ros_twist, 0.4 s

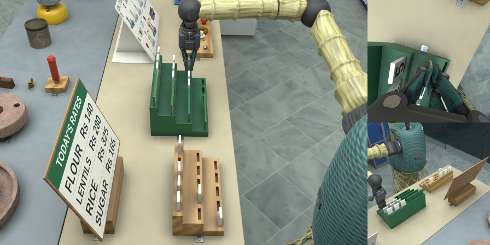R 693 -532 117, -1 -1 -100, -98 -20 1, 6. Camera 459 763 1027, 14 -72 -68, -98 -21 2

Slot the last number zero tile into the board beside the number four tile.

twist: {linear: {x: -0.001, y: -0.001, z: -0.032}, angular: {x: 0.00, y: 0.00, z: 0.00}}
gripper: {position: 0.000}
